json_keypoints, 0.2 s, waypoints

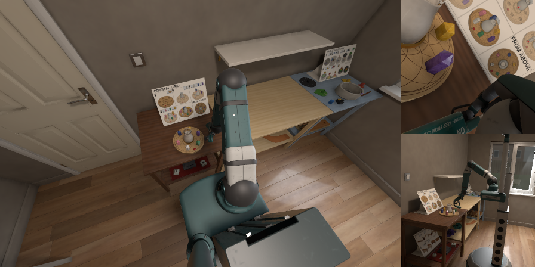R 521 -116 823, -4 -27 -96, 99 12 -8, 20, tips 15 22 124, 15 71 125, 6 44 67. Base. Head -19 56. Camera 7 150 1661, 53 -18 -83, -32 -95 0
{"arm": {"points": [526.2, -84.6, 939.0, 501.1, -118.8, 824.9, 540.6, -114.0, 821.8], "thumb": [14.9, 22.4, 124.1], "index": [15.4, 70.9, 125.3], "middle": [6.4, 43.7, 66.9]}, "base": [0.0, 0.0, 0.000], "head": [-0.328, 0.977]}

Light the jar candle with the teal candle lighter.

{"arm": {"points": [532.0, -68.3, 966.3, 502.8, -105.0, 855.1, 526.4, -99.8, 849.9], "thumb": [15.9, 29.4, 123.1], "index": [16.4, 63.9, 124.3], "middle": [6.4, 44.7, 65.9]}}
